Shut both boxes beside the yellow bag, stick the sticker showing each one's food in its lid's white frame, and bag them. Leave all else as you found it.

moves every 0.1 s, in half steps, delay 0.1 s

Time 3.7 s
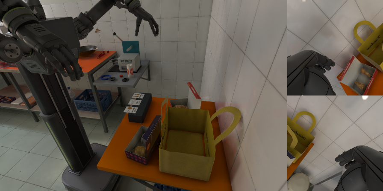C532 R448534340500600500593500463081t513490603i518589604m503590605r489590602l476588586e352481342 L502535446500600500407500536081t513510603i518411604m503410605r489410602l476412586e459490529

B499514535
R501496513 B498519548
B497524559
B496527569
B496529575
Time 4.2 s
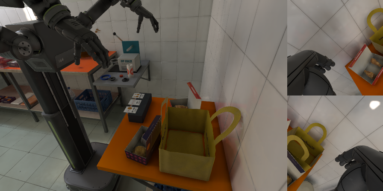C532 R468534364500600500598500478081t513490603i518589604m503590605r489590602l476588586e375481351 L504535476500600500402500522081t513510603i518411604m503410605r489410602l476412586e447490555

B496530578
B496530577
B496529574
B497527568
B497523560
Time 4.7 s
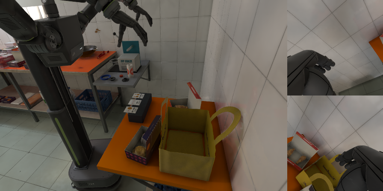C532 R489534405500600500600500503081t513490603i518589604m503590605r489590602l476588586e400481368 L497535523500600500400500497081t513510603i518411604m503410605r489410602l476412586e426490582

B498518548
B499513534
B500508519
hold
hold
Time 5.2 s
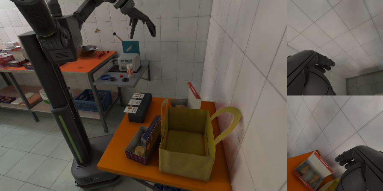C532 R498534434500600500598500518081t513490603i518589604m503590605r489590602l476588586e415481383 L487535552500600500402500482081t513510603i518411604m503410605r489410602l476412586e408490599

L499498494
hold
hold
hold
R496528475500508497500t500505501i500495501m500495500r500495500l500497502
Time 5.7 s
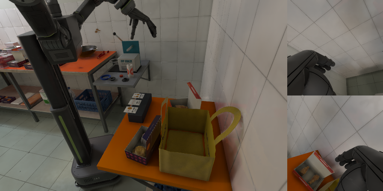C532 R498534433500600500598500518081t513490603i518589604m503590605r489590602l476588586e415481383 L487534551500600500402500482081t513510603i518411604m503410605r489410602l476412586e408490599

R498560442499516494500t500510501i500490501m500489500r500489500l500492504
R496586416499522492500t500511501i500487501m500488500r500488500l500491504
R497592409499524492500t500511500i500490500m500489500r500489500l501491504
R494592409499524492500t500509501i500497500m500498500r500495500l501496502
R494590412499524492500t500501500m500499500r500499500l500496501
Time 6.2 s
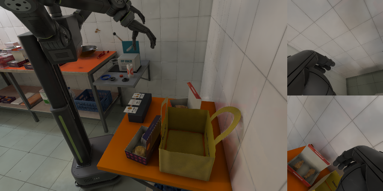C532 R498548420504600500600496506059t513504605i518574606m503575605r490575602l477577591e412489376 L487534551500600500402500482081t513510603i518411604m503410605r489410602l476412586e408490599

R494590412499524492500t500503500i500499500m500499500r500499500
R496590413496526492500t501515499i500492500m500495500l500499500e490546473
R495590410496526492500t500499500i500499500m500498500e492546477
R495590410496526492500t500503500i500497500m500497500r500499500e494546478
R497590409499526492500t499493500i500502500m500499500
